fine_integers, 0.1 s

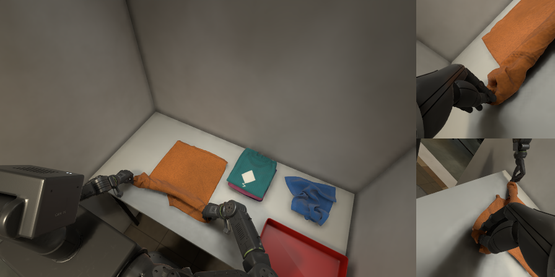R 403 -153 30, -2 7 -100, -17 98 7, 0, tips 13 38 102, 19 48 105, 3 49 106, -11 43 102, -23 45 92. L 373 291 33, 14 1 -99, -99 -5 -14, 0, tips 12 -44 103, 20 -36 104, 3 -46 107, -10 -38 102, -23 -40 92. Base. Camera 101 -329 1069, 54 31 -78, 49 -87 -1
40316,-15300,2962,2633,-31173,-1120,0,1306,3819,10184,1854,4815,10506,340,4878,10604,-1080,4285,10206,-2308,4469,9158,37335,29145,3277,-21977,20963,-1493,0,1151,-4375,10297,2021,-3632,10351,299,-4637,10746,-1016,-3846,10234,-2281,-3980,9167,0,0,0

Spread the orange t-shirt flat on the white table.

40657,-15257,3457,2641,-31177,-1115,0,1474,5202,9526,1702,3742,10110,344,4162,10179,-1078,4303,10198,-2301,4483,9159,37620,29144,3773,-21975,20963,-1490,0,1500,-6118,9394,1652,-3039,10020,370,-3581,10186,-1009,-3914,10219,-2273,-3978,9167,-24,0,-1
